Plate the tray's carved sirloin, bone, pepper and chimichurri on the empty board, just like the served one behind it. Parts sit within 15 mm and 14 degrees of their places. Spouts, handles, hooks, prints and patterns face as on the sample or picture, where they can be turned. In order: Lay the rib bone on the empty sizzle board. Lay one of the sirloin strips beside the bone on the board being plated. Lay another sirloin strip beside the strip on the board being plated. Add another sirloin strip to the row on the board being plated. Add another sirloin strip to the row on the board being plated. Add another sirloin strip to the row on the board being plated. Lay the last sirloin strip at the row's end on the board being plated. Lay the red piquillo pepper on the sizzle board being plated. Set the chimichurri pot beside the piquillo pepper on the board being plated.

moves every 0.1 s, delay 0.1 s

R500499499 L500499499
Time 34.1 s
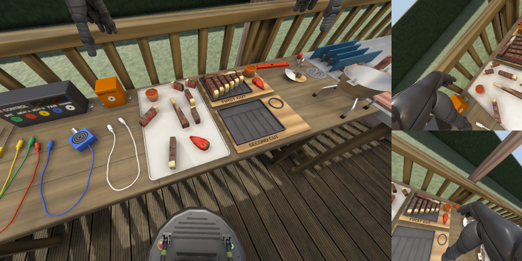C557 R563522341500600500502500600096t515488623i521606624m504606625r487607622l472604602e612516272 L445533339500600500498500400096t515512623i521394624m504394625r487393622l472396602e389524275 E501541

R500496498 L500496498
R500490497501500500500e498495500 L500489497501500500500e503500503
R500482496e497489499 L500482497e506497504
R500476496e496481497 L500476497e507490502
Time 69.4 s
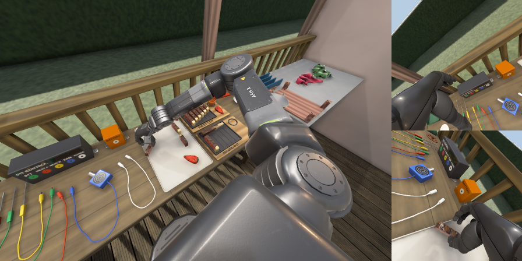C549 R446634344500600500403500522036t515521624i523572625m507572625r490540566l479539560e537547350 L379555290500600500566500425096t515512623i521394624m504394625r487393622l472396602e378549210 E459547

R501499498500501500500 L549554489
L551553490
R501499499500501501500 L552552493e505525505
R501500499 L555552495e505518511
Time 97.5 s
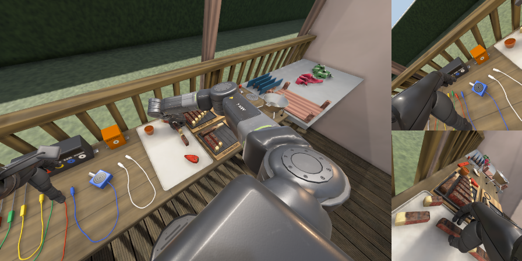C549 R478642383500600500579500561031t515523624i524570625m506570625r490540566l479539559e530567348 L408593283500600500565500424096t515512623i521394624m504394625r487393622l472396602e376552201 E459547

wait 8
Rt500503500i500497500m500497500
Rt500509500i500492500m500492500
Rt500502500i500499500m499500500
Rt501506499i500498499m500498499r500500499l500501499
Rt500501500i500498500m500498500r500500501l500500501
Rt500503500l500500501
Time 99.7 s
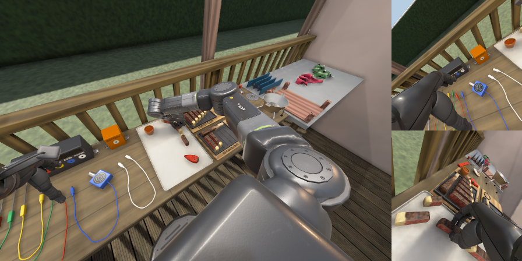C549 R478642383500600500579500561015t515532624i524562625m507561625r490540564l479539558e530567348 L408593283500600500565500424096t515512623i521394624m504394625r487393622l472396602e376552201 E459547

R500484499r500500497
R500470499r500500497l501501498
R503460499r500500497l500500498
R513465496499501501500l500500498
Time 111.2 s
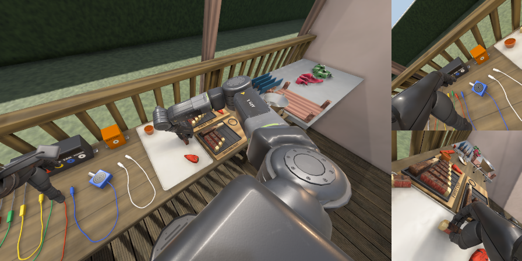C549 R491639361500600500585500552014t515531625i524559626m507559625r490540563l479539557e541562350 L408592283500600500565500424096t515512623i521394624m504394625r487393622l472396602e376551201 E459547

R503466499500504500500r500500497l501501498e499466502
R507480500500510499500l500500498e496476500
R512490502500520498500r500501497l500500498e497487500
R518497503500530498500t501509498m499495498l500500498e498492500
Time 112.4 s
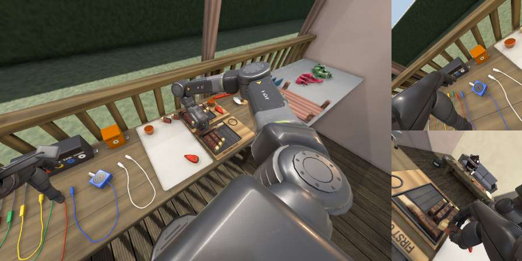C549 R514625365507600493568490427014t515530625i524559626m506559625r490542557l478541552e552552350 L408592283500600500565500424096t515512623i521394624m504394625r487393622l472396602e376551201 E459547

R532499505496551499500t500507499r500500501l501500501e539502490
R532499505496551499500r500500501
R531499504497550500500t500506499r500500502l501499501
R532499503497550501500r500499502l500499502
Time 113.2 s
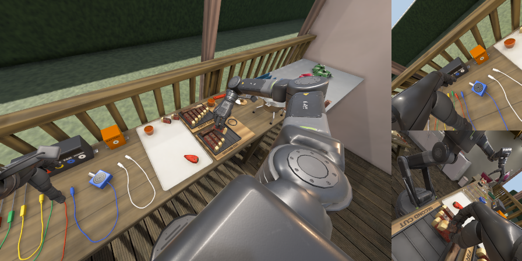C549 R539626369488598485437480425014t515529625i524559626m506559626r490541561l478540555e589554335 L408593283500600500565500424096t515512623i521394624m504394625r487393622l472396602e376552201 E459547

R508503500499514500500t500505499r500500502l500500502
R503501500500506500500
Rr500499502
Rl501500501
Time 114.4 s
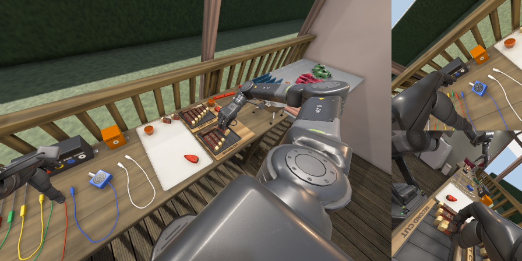C549 R544628370483598487420479443015t515529625i524559626m506559626r490540565l479540558e596554330 L408593283500600500565500424096t515512623i521394624m504394625r487393622l472396602e376552201 E459547

hold
hold
R500499499
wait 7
R500503499500502500500
R500508499501503500500
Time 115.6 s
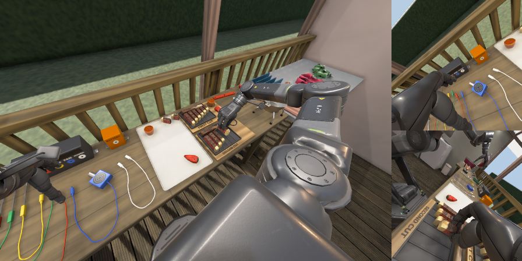C549 R543628370483598487420479443014t515529625i524558626m506559626r490540565l479540558e596554330 L408593283500600500565500424096t515512623i521394624m504394625r487393622l472396602e376552201 E459547

R500513499501503500500
R500515499500502501500
R500516500
R499514500501501500500
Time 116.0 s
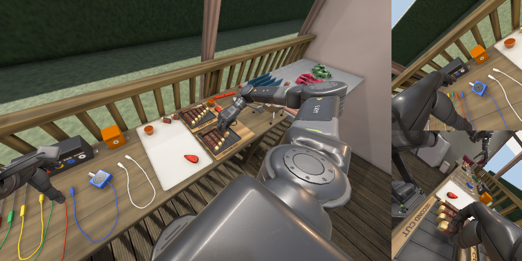C549 R544633370482598489418479446014t515529625i524558626m506559626r490540565l479540558e595554330 L408593283500600500565500424096t515512623i521394624m504394625r487393622l472396602e376552201 E459547

R499510499
R500505498
R500502499500500500500
hold
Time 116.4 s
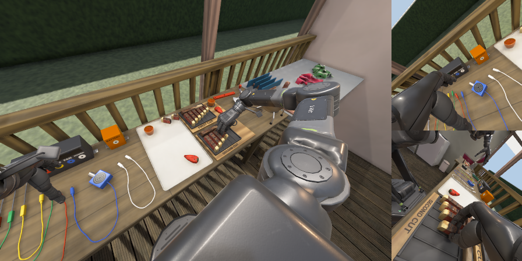C549 R544638370482598489418479447014t515529625i524558626m506559626r490540565l479540558e594556332 L408593283500600500565500424096t515512623i521394624m504394625r487393622l472396602e376552201 E459547

hold
hold
hold
hold
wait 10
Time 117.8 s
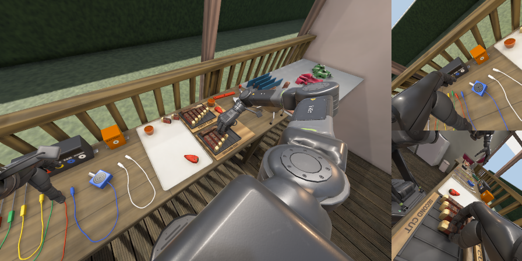C549 R544638370482598489418479447014t515529625i524558626m506559626r490540565l479540558e594556332 L408593283500600500565500424096t515512623i521394624m504394625r487393622l472396602e376552201 E459547

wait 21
R501499501t500505499i499498499m500497499l500500501
R502499502t500503499i499501499m500500499r500500501
R502498501t500500499i500505499m500505499
R501496500t500498499i500507499m500507499r500500501
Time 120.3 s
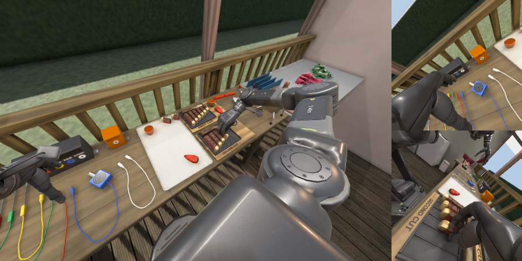C549 R544638371482598489418479447015t515529625i524560626m507560626r490540565l479540559e594556332 L408593283500600500565500424096t515512623i521394624m504394625r487393622l472396602e376552201 E459547

R500490500i500507500m500506499
R499483499i500504500
R499478499m500501500
R498477500500498500500
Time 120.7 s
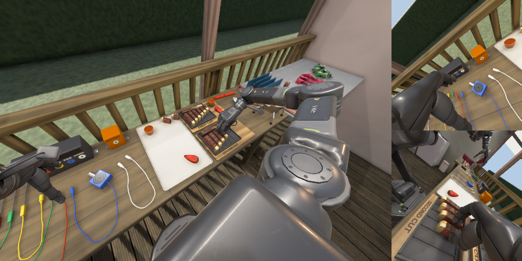C549 R545634371482598489418479447024t515527624i524567625m507566625r490540566l479540559e595555331 L408593283500600500565500424096t515512623i521394624m504394625r487393622l472396602e376552201 E459547

R495485501500493500500
R490494503500488499500
R481498505501479499500
R474499508501469499500
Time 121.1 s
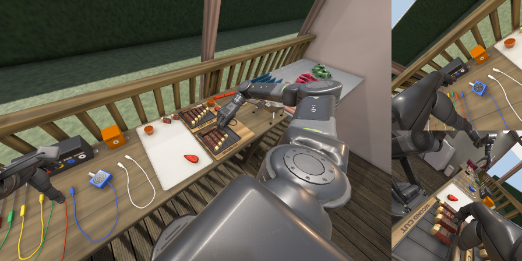C549 R542629372484598487426480436024t515527624i524566625m507566625r490540566l479540559e593554332 L408593283500600500565500424096t515512623i521394624m504394625r487393622l472396602e376552201 E459547

R467499510502460498500e439506536
R462499511502454498500e426505534
R458498512503449498500e418505528
R457499511503447499500e417505519
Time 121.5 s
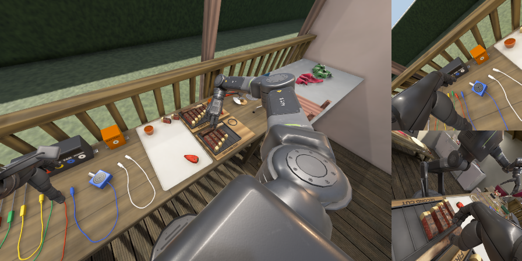C549 R528629376495598483475483405024t515527624i524567625m507566625r490540566l479540559e570557345 L408593283500600500565500424096t515512623i521394624m504394625r487393622l472396602e376552200 E459547

R458499511503446500500
R458499511503446500500
R458499511503446501500
R459499511503446502500
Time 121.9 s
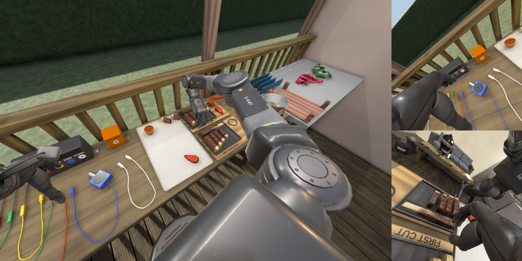C549 R511629381506599488549486414024t515527624i524567625m507566625r490540566l479540559e538559350 L408593283500600500565500424096t515512623i521394624m504394625r487393622l472396602e376552201 E459547

R458499511503446502500
R459499511502446502500
R459499512501446503500
R461499512501447503500
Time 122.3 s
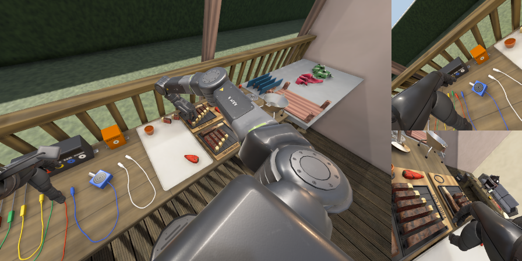C549 R494629387509600497596491475024t515527624i524567625m507566625r490540566l479540559e520556347 L408593283500600500565500424096t515512623i521394624m504394625r487393622l472396602e376551201 E459547

R461499512501447504500e492481498
R460499512500446504500
R461500512499447503500
R463502511498449502500e508497502
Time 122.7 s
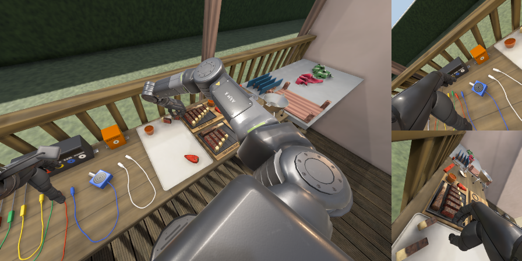C549 R476629393504600502586495551024t515527624i524567625m507566625r490540566l479540559e516549346 L408593283500600500565500424096t515512623i521394624m504394625r487393622l472396602e376552201 E459547

R466505511498454502500e510504503
R471509509498461503500
R478511507499470502500
R485510505499479502500
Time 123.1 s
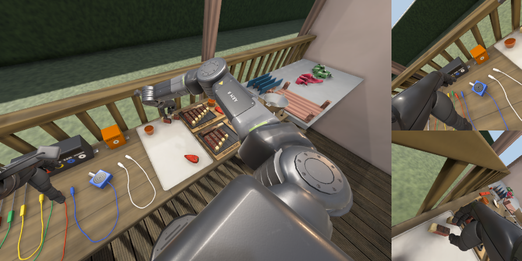C549 R462632397502600500539499592024t515527624i524567625m507566625r490540566l479540559e519549347 L408593283500600500565500424096t515512623i521394624m504394625r487393622l472396602e376552201 E459547

R492507503499488501500
R498503501500494501500
R500501500
hold
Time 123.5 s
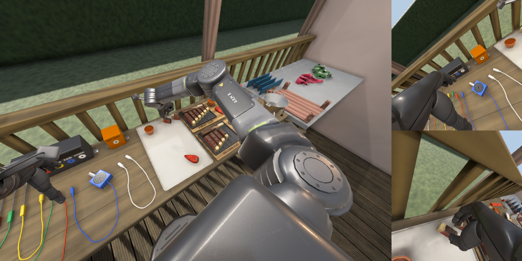C549 R459635398501600500523500597024t515527624i524567625m507566625r490540566l479540559e519551347 L408593283500600500565500424096t515512623i521394624m504394625r487393622l472396602e376551201 E459547

hold
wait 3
R502498499
hold
hold
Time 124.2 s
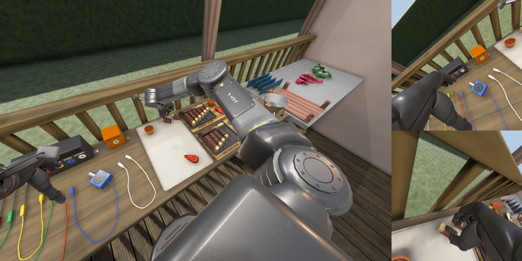C549 R459635398500600500523500597024t515527624i524567625m507566625r490540566l479540559e520551347 L408593283500600500565500424096t515512623i521394624m504394625r487393622l472396602e376551201 E459547

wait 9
R500504499t500497500i500503500m500503500
R500509499t500496500i500504500m500504500
R500513499
R501514499
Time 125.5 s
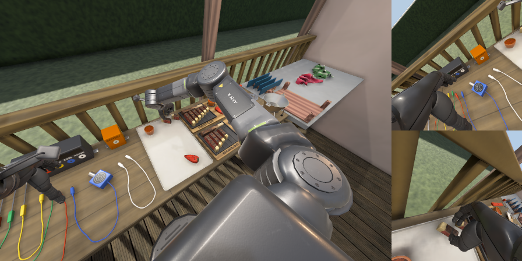C549 R459637398500600500523500597028t515525624i524569625m507569625r490540566l479540559e519552347 L408593283500600500565500424096t515512623i521394624m504394625r487393622l472396602e376551201 E459547

R501512499
R500507499
R500503499
hold
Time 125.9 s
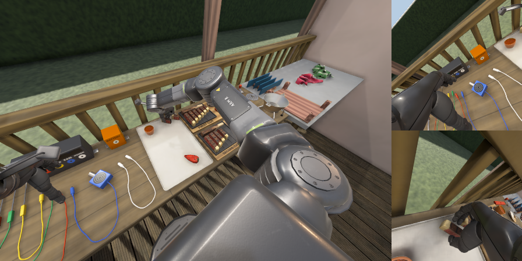C549 R459642398501600500523500597032t515523624i524570625m507570625r490540566l479540559e518555347 L408593283500600500565500424096t515512623i521394624m504394625r487393622l472396602e376551201 E459547

hold
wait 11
Rt500506500i500495500m500495500
Rt500511500i500490500m500489500
Rt501504500i500499500m500499500
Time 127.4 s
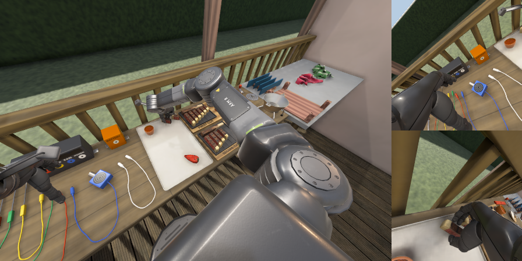C549 R459642398500600500523500597027t515526624i524568625m507568625r490540566l479540559e518555347 L408593283500600500565500424096t515512623i521394624m504394625r487393622l472396602e376551201 E459547

Rt501508498i499498499m500497499r500501498l500500498
Rt500502500i500497500m500497500r500500501l500499501
Rt500503500i500496500m500496500r500500501
Rm500496501
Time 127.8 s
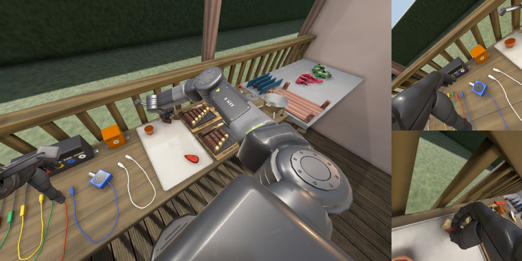C549 R459642398500600500523500597017t515532624i524564625m507563625r490540565l479539559e518555347 L408593283500600500565500424096t515512623i521394624m504394625r487393622l472396602e376551201 E459547

Rt500501500i499500500m500499500
Rt500506499i499498500m500497499r500500499l500501499
Rt501510497i499495499m499495498r500500497l501500497
R501496500
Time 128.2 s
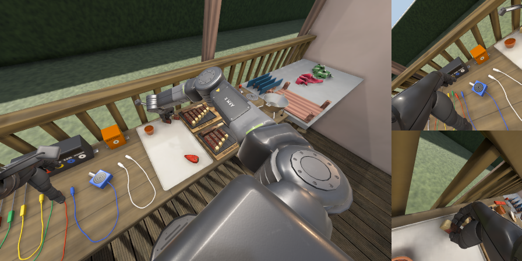C549 R459642398500600500523500597016t515532625i523563625m507562626r490540566l479539559e518555347 L408593283500600500565500424096t515512623i521394624m504394625r487393622l472396602e376551201 E459547

R501490500r500500497l501501497
R501477500m500495498r500500497l501500497
R501463499r500500497
R502460498500502501500t500508498r500500497l500500498
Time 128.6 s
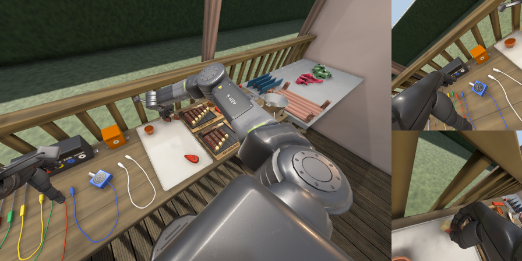C549 R459636398500600500523500597014t516533624i523562625m506562625r490540562l479539556e519553347 L408593283500600500565500424096t515512623i521394624m504394625r487393622l472396602e376551201 E459547

R504470498500504500500r500500497l500500498
R507483497500509500500l500500498
R513493497500516500500r500501497l500501498
R520498495501524499500
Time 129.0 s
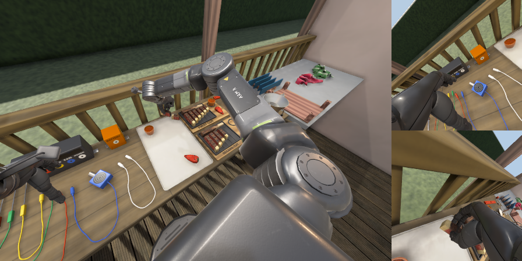C549 R461625397500600500533500594014t515533624i523562625m506562625r491540559l479539553e522546348 L408593283500600500565500424096t515512623i521394624m504394625r487393622l472396602e376551201 E459547

R528499492502533499500l500501499
R534499490502541498500r499501499l500501499
R538499490501546498500
R539499489501549498500r499501499l500501499
